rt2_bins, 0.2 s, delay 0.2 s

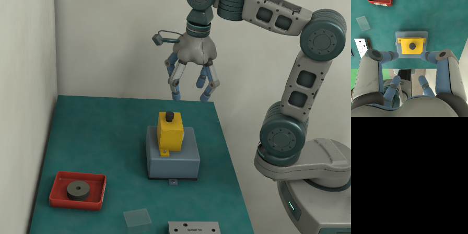R 462 -94 259, 1 0 -100, -71 -70 0, 80, tips 0 -49 157, 49 0 157, 0 49 157, -49 0 157. Base. Camera 681 956 870, -15 -82 -55, -99 11 11

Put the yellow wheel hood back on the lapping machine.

0 128 128 129 128 128 128 127 128 128 128 128 128 128 128 128 128 128 128 128 128 128 128
